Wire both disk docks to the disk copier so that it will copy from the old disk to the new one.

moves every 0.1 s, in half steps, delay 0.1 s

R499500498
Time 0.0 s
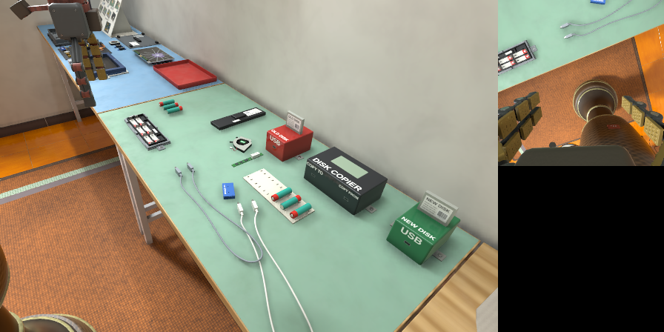C538 R419575406500600500530500405132e350447355

B501499500
B505495500
R499502496 B510490500
B516484500
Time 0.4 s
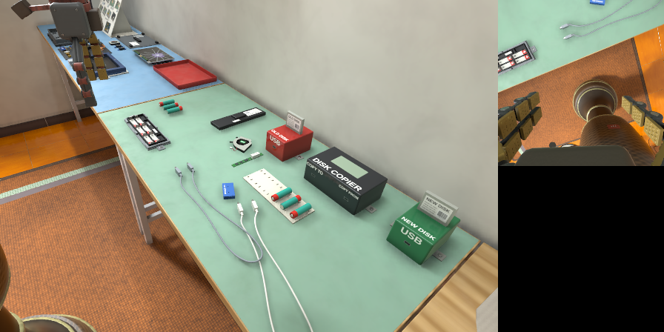C538 R421575405500600500530499405132e353447354

B521479500
B525474500
B529470500
B534466500
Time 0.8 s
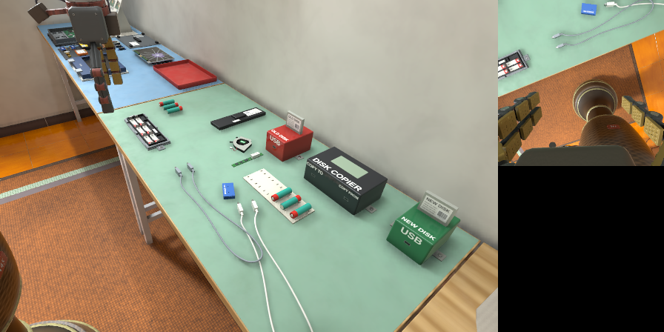C538 R434575398500600500530500405132e365447347

B538463500
B540460500
B542458500
B544456500
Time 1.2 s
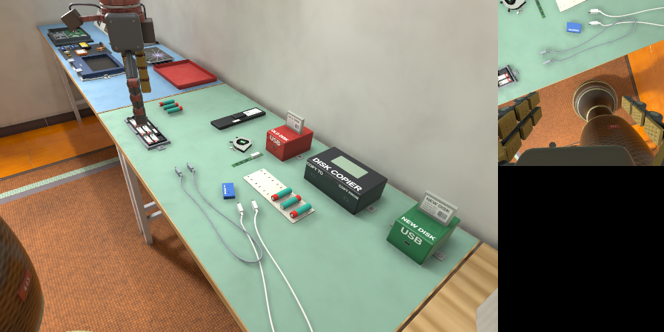C538 R454575387500600500530500405132e385447337

B546454500
B546453500
B546453500
B546454499
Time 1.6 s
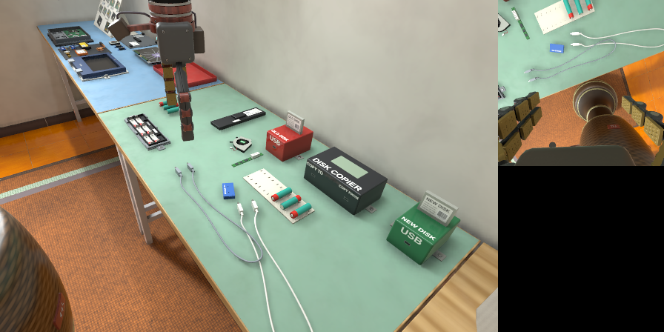C538 R478575374500600500530500405132e409447324

B545456499
B543458500
B540460500
B537462500
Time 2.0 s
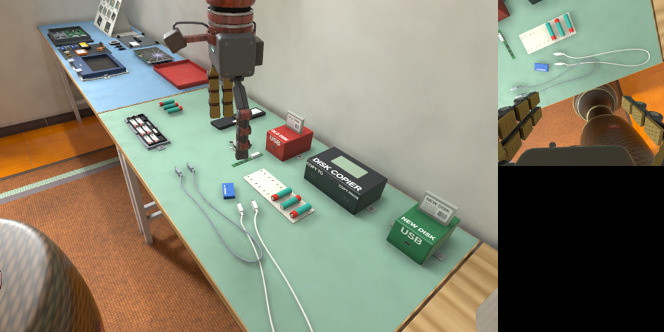C538 R500575363500600500530500405132e432447312

B533466500
B529470500
B525475500
B521479500
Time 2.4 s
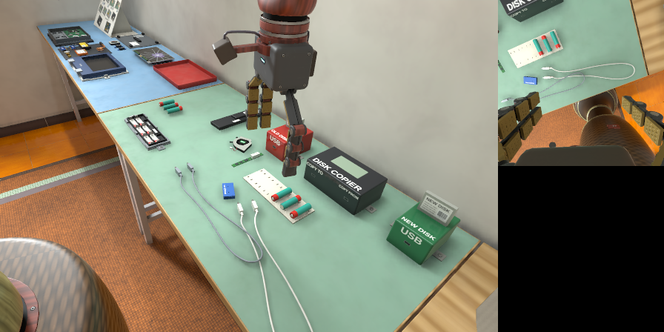C538 R516575354500600500530500405132e447447303

B516484500
B511489500
hold
hold
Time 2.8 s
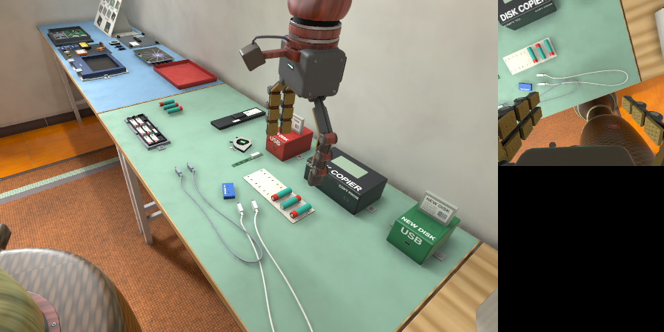C538 R523575350500600500530500405132e453447300

hold
hold
hold
hold
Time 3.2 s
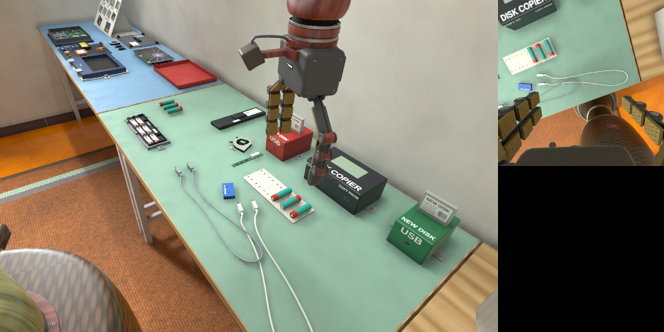C538 R522575351500600500530500405132e453447300

hold
R494524519504486500460
R492548541510468503460
R491566555511454507460
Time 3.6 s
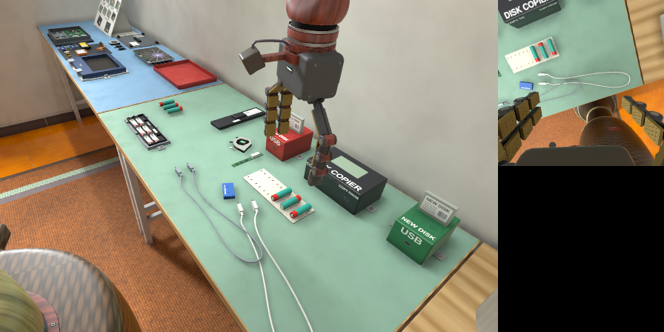C538 R521580355499600502540503408131e456449303

R490566559514446508500
R489566557516444509460
R490562553514442510460
R491558550513442512460
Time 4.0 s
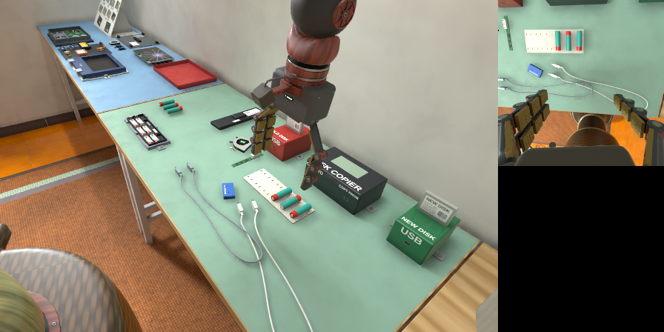C538 R520593367490599509571513431102e467455312

R488558549514442514460
R490556547512444515460
R490556547509444514460
R492558546507444514460
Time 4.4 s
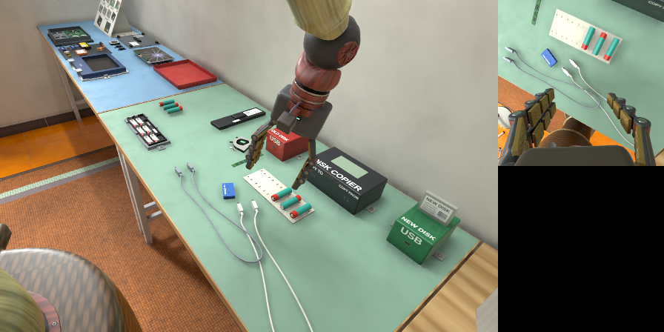C538 R518604378475597508591526467091e478465324

R491562544506442517460
R490568542504442518460
R490574542502444516460
R491578538500448513460
